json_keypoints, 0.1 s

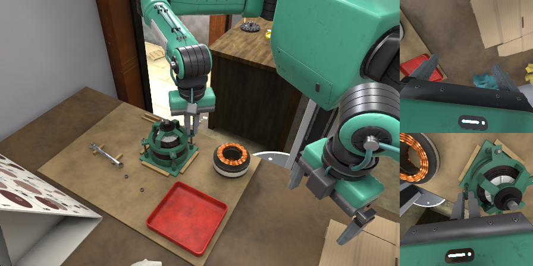R 505 -3 918, 0 -1 -100, 96 -28 0, 9. L 442 369 1014, 0 0 -100, 0 100 0, 110. Base. Camera 755 501 1446, -35 -63 -69, -89 46 2
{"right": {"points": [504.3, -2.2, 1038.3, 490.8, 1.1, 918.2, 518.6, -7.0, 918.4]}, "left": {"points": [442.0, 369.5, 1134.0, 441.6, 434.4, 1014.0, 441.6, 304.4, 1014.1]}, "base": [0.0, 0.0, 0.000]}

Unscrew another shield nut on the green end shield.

{"right": {"points": [504.2, -2.0, 1038.5, 483.8, 4.8, 918.5, 524.9, -10.6, 918.6]}, "left": {"points": [441.7, 369.2, 1134.3, 441.4, 434.2, 1014.3, 441.4, 304.2, 1014.2]}, "base": [0.1, -0.1, 0.000]}
